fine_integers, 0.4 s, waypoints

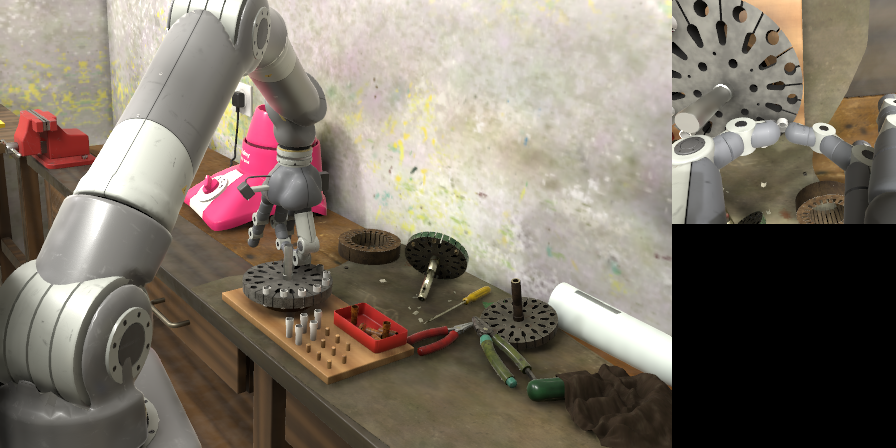R 486 507 63, 0 0 -100, -5 100 0, 4, tips 0 -16 158, 30 105 172, 0 11 160, -30 95 176. Camera -4 -672 611, 41 84 -35, 91 -42 5
48573,50738,6284,-797,31385,10,431,0,-1622,15827,3034,10450,17244,0,1138,16030,-3034,9480,17642

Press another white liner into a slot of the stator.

48569,50741,6484,-769,31382,21,354,0,-1715,15833,3034,10541,17243,0,1241,16037,-3034,9440,17660
